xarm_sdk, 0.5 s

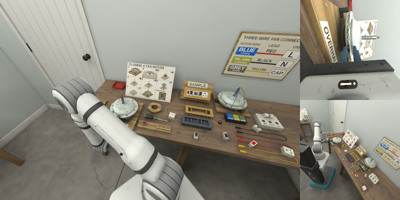R 547 -14 50, 68 -72 -16, 12 -11 99, 17. Base. Head -35 43. Camera -8 103 706, 60 -42 -68, -57 -82 0
arm.set_servo_cartesian([546.9, -13.9, 49.5, 99.2, 0.5, 43.5])
arm.set_gripper_position(132)
base.move(0.0, 0.0, 0.0)
head.move(-34.8, 42.6)

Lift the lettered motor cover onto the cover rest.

arm.set_servo_cartesian([546.7, -13.9, 53.9, 99.1, 1.0, 43.5])
base.move(0.3, 0.0, 0.0)
